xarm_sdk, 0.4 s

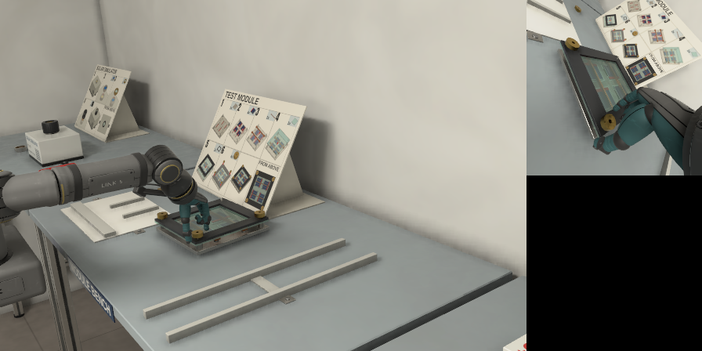R 488 -220 51, 0 0 -100, 87 50 0, 38, tips 13 5 104, 12 74 105, 6 37 62. Base. Camera -25 -1369 565, 49 82 -30, 84 -54 -8
arm.set_servo_cartesian([487.8, -220.0, 50.6, -179.9, 0.2, 119.8])
arm.set_gripper_position(401)
arm.move_thumb(12.9, 4.7, 104.3)
arm.move_index(12.4, 73.9, 105.0)
arm.move_middle(5.6, 36.9, 62.4)
base.move(0.0, 0.0, 0.0)

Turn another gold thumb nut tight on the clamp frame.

arm.set_servo_cartesian([464.7, -247.3, 51.9, -180.2, -0.3, 119.8])
arm.set_gripper_position(399)
arm.move_thumb(12.9, 4.9, 104.4)
arm.move_index(12.3, 73.7, 105.0)
arm.move_middle(5.6, 36.9, 62.5)
base.move(0.1, -0.1, 0.0)
